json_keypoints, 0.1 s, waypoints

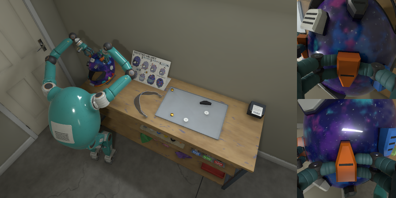R 533 -39 1104, 19 53 -83, -18 -81 -56, 24, tips 0 -22 129, 12 19 131, -12 19 130. L 561 77 1104, -6 -59 -80, 18 78 -59, 23, tips 0 22 128, 12 -18 129, -12 -18 130. Base. Camera -659 -861 2211, 59 19 -79, 25 -97 -5
{"right": {"points": [509.6, -102.3, 1203.4, 536.8, -21.1, 1116.5, 528.9, -56.4, 1092.0], "thumb": [0.0, -21.7, 128.6], "index": [11.5, 19.1, 130.6], "middle": [-11.5, 19.1, 130.3]}, "left": {"points": [568.9, 148.4, 1200.5, 565.3, 94.2, 1091.3, 557.4, 60.2, 1117.0], "thumb": [0.0, 22.2, 128.1], "index": [11.5, -18.2, 129.5], "middle": [-11.5, -18.3, 129.6]}, "base": [0.0, 0.0, 0.000]}

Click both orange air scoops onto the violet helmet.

{"right": {"points": [508.1, -105.4, 1204.9, 535.3, -29.3, 1115.0, 529.9, -53.1, 1098.1], "thumb": [0.0, -21.9, 128.2], "index": [11.5, 17.6, 131.3], "middle": [-11.5, 17.7, 130.8]}, "left": {"points": [570.3, 150.1, 1203.3, 564.3, 91.1, 1098.0, 559.0, 68.6, 1114.7], "thumb": [0.0, 21.7, 127.7], "index": [11.5, -17.6, 130.0], "middle": [-11.5, -17.6, 130.2]}, "base": [0.0, 0.3, 0.000]}
